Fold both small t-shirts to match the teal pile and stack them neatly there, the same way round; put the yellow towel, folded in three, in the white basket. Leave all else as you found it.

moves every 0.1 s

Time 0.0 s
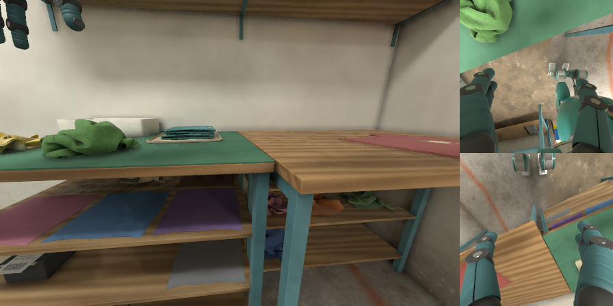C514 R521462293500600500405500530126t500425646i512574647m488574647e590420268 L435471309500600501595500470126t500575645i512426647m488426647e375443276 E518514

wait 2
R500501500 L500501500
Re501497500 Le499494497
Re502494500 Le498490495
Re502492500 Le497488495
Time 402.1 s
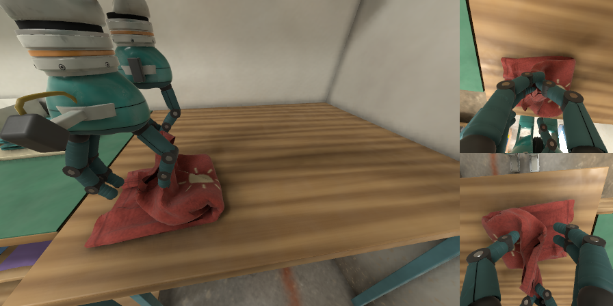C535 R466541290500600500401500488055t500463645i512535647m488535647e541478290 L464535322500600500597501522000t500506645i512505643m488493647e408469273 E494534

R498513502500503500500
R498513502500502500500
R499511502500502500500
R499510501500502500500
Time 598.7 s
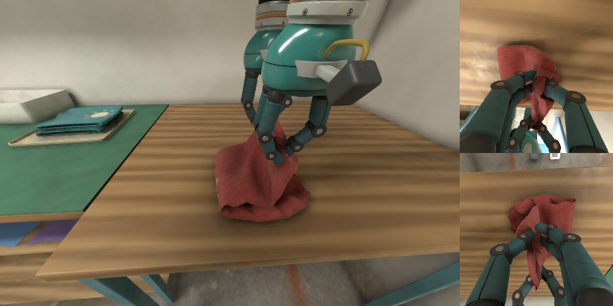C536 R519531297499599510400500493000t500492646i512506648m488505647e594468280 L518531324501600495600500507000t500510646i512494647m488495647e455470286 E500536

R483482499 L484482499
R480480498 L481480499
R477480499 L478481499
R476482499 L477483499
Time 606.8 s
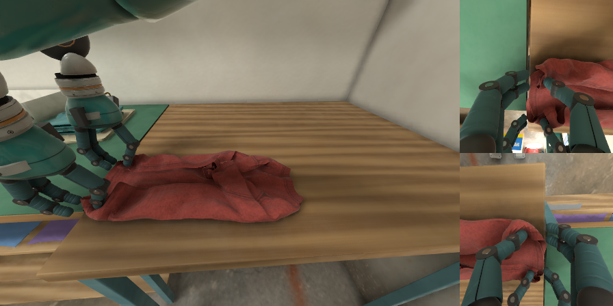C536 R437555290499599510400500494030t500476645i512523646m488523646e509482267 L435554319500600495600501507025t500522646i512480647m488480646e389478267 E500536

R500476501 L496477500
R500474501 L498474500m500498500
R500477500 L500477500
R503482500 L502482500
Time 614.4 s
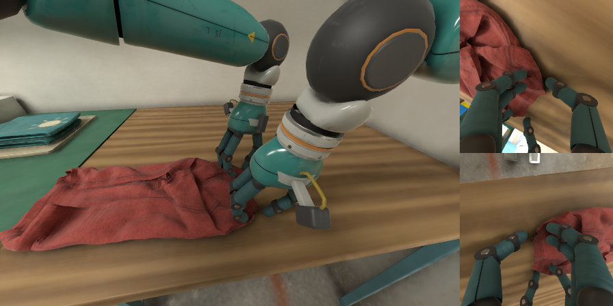C536 R512558289478597508403479491030t500477644i512524646m488524647e598485276 L506558317483598486582522553030t500523645i512477647m488476647e456485284 E500536

R499507500500500501500t500498501
Rt500497502 Lt500503501
Lt500504502
Rt500496503 Lt500505502
Rt500495503 Lt500506503
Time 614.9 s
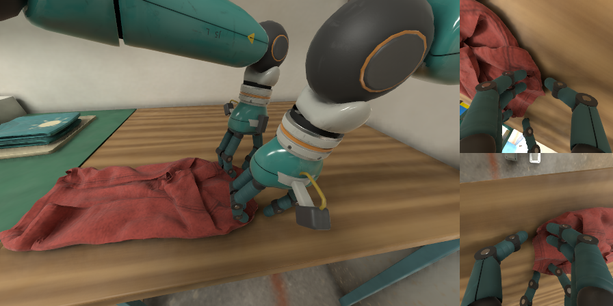C536 R513558289478597508403479491030t500477644i512524646m488524647e598485276 L506558317484598486582521553029t500522644i512476647m488476647e456485284 E500536

hold
Rt500500502i500497500m500496500 Lt500501502i500505500m500504500
R498507499500500503500t500502501i500496500m500495500 L497505498498500502500t500498502i500506500m500505500
R496507499499500505500t500503501 L496505497497500503500t500497501m500505500
R495507499499500506500i500496500m500495500 L495506497496500505500t500497501i500506500m500505500
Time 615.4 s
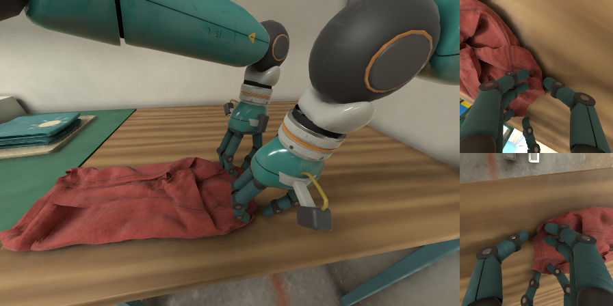C536 R512558289476597508403477491024t500480644i512521646m488520647e598485275 L506558317483597485582523553022t500519645i512481647m488480647e456485284 E500536

R495507499499500506500t500502501i500496500m500495500 L495505498496500505500t500497501i500506500m500505500
R495506499499499507500t500501502i500496500m500495500 L495505498496500506500t500497501i500506500m500505500
R496506500499499507500t500501502i500496500m500495500 L495505498496500506500i500506500m500505500
R496505500499500506500t500500502i500496500m500495500 L495504498497500505500t500498502i500506500m500505500
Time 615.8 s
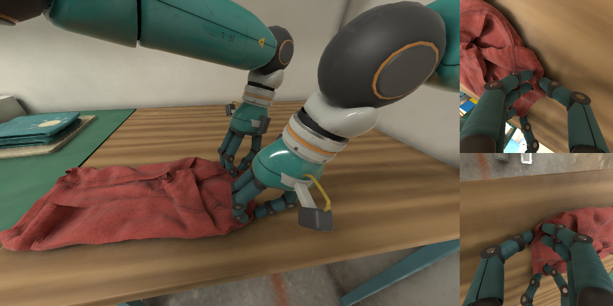C536 R511558289469595507405470490012t500487643i512517646m488515647e601486273 L505558316476595481580531552009t500512644i512487647m488486647e462485282 E500536

R496504499t500500502i500496500m500495500 L495503498498500503500t500499502i500506500m500505500
R495504499500500502500t500500502i500496500m500495500 L495503498t500499502i500507500m500506500
R495503499t500500502i500496500m500495500 L496502498499500501500t500498501i500507499m500506500
Rt500500502i500496500m500495500 Lt500497501i500507499m500506500
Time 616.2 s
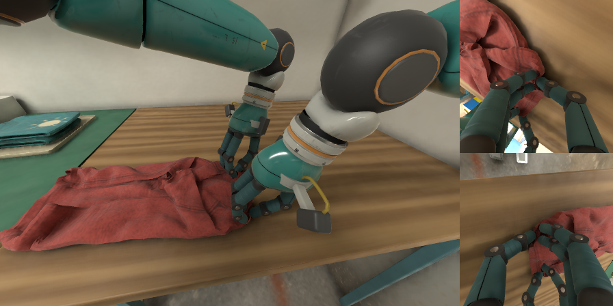C536 R510558289466594507406467490003t500491643i512512646m488509647e601487273 L504558315474594479579534551000t500509645i512493648m488491647e463485282 E500536

Rt500500502i500496500m500495500 L498502499t500497501i500507499m500506500
Rt500501502i500496500m500495500 Lt500496500m500507499
Rt500502502i500496501m500495500 Lt500499500i500504499m500503499
Rt500502501i500495500m500494499 Lt500488495i500512495m500511495
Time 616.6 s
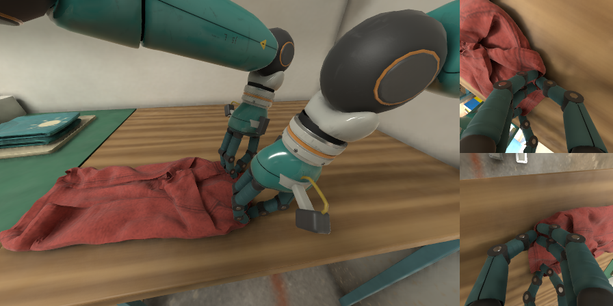C536 R509558289466594507406466490000t500493645i512509647m488506648e601487273 L504558315473594479579534551000t500508646i512495648m488494648e462485282 E500536

Rt500503501i500494500m500494499 Lt500479488i500520489m500518490
Rt500499500i500493499 Lt500472483i500525486m500524487
Ri500493499m500496498
Rt500506498i500493497m500491496
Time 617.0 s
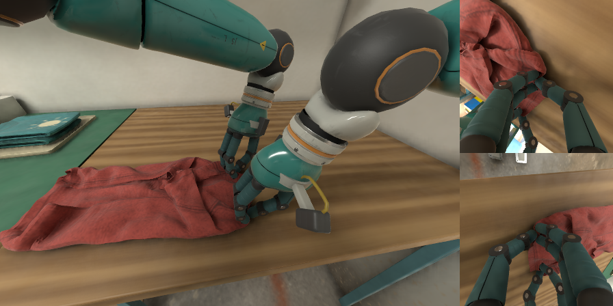C536 R509558289465594507406466490000t500492645i512506648m488505648e601487273 L504558315473594479579534551000t500506645i512496648m488495647e462485282 E500536

Rt500517492i500486493m500484492
Rt500525486i500480488m500477487
Rt500527484i500478487m500475486
hold
hold
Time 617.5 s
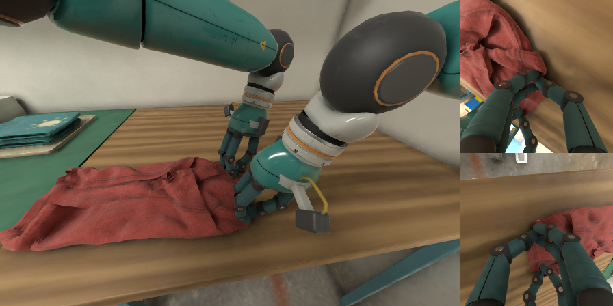C536 R509558289465594507406466490000t500494645i512505647m488504648e601488273 L504558315473594479579534551000t500506645i512496648m488495647e462485282 E500536

R500500500499500498500 L500500501501502498500
R500497500499500496500 L500497502503503497500
R500493501500500493500 L500493502505503495500
R501491501500500491500 L501490502506504493500
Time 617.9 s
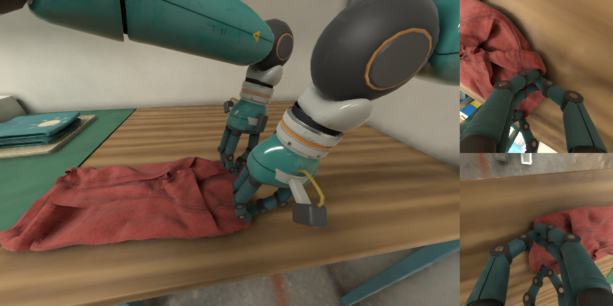C536 R510556289472596507404473490000t500495645i512505647m488504648e599486274 L504556316477596485583527549000t500506645i512496648m488495647e457484283 E500536

R502490501500499489500 L502490504507506491500
R504490502500499488500t500520488i500483490m500480489 L504491505507507491500
R506491503499499491500t500514493i500488494m500484493 L505492506505507493500
R508493503499499494500t500511495i500490495m500487494 L507494506502508495500
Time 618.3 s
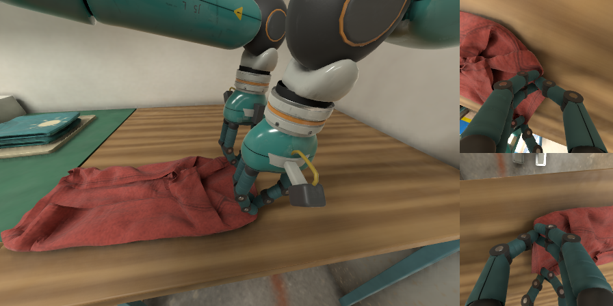C536 R512552290486599506402487489000t500494645i512505647m488504648e593481279 L506552318488599495590513542000t500506645i512496648m488495647e449481285 E500536

R511495503499499496500 L510495507500508496500
R512496504499500497500 L512495508500507497500
R512497504499500497500 L511496508500506497500
R511498503499499497500 L509498507500506497500
